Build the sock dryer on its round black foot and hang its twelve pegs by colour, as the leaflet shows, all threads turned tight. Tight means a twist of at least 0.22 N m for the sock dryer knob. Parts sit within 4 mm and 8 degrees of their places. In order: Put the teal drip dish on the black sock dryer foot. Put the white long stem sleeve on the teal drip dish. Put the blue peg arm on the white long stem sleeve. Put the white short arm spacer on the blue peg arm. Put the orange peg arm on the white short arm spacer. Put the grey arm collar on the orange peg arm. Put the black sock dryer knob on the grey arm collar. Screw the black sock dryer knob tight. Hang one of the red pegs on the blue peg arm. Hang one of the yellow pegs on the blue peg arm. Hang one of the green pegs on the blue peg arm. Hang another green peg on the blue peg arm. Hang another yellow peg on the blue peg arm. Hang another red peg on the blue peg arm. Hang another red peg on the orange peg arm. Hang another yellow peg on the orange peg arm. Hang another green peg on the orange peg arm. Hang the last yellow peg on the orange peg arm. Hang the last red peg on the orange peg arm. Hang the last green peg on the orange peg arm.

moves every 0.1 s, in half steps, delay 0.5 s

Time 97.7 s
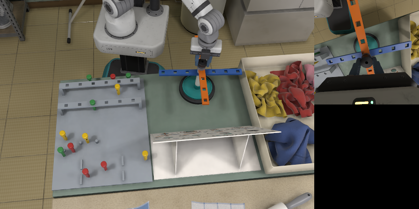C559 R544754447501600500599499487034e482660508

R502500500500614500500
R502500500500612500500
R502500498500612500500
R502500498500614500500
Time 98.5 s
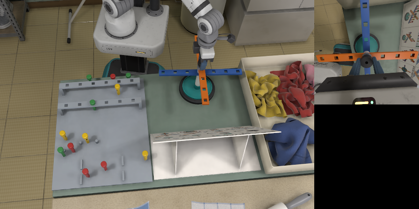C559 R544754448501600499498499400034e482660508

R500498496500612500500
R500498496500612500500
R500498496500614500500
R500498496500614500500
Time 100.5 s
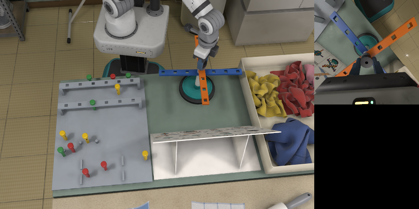C559 R544754448501600499554501584034e482660508

hold
hold
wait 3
R500500500500476500500
R500500500500432500500
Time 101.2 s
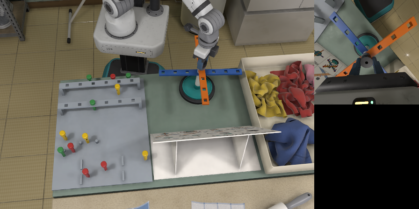C559 R544754448501600499555501584034e482660508

R500500500500400500500
R498500500500388500500
R498500500500386500500
R500498500500386500500
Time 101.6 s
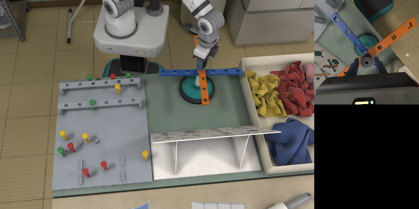C559 R544754447501600499555501584046e482660508

R500498500500388500500
R500500500500388500500
R500500500500386500500
R500500500500386500500
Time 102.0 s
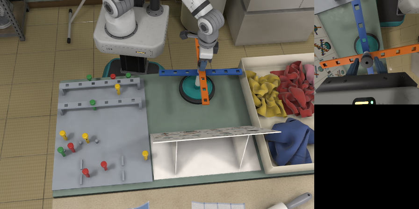C559 R544754447501600499499501600046e482660508

R500500500500386500500
R500500500500386500500
R500500500500386500500
R500500500500388500500
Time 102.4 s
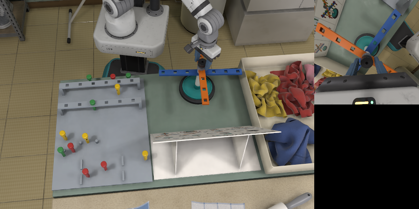C559 R544754447501600499428501569046e482660508

R500500500498388500500
R500498500498386500500
R500498502500386500500
R500500500500386500500
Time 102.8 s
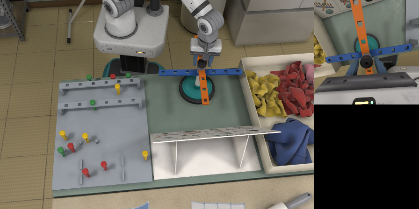C559 R544754447501600500400501496046e482660508

R500500500500386500500
R500500500498386500500
R500500500498388500500
R500500500500388500500
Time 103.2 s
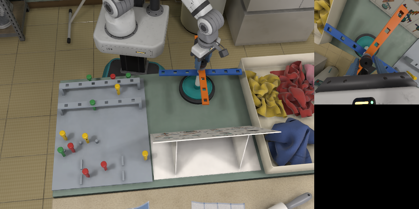C559 R544754447501600499433500426046e482660508

R500500500500386500500
R500500500500386500500
R498500500498386500500
R500498500498386500500
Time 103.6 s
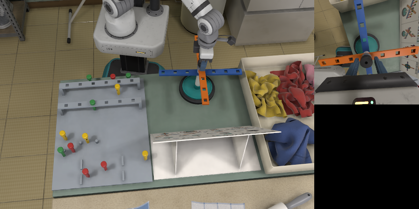C559 R544754447501600500497500400046e482660508

R500498500500410500500
R500500500500454500500
hold
hold
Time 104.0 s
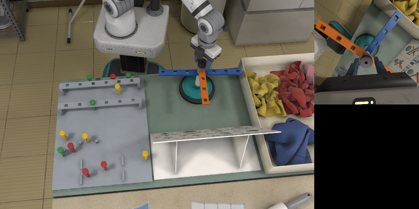C559 R544754447501600500576499435046e482660508

R500498502500500500460
R500498500500500500460
R500500500500500500460
R500500500500500500460
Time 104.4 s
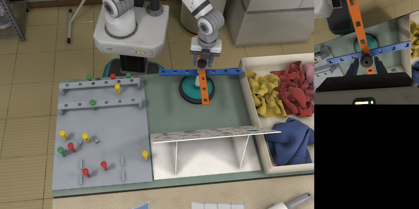C559 R544754447501600499599499489046e482660508

hold
hold
R500500500500524500500
R500500500500566500500
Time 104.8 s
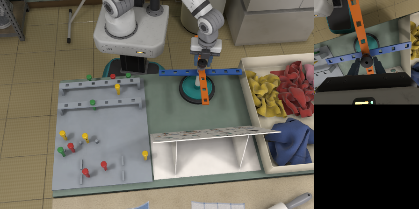C559 R544754447501600499599499490036e482660508

R500500500500600500500
R500500500502612500500
R500500500502612500500
R500500500500612500500
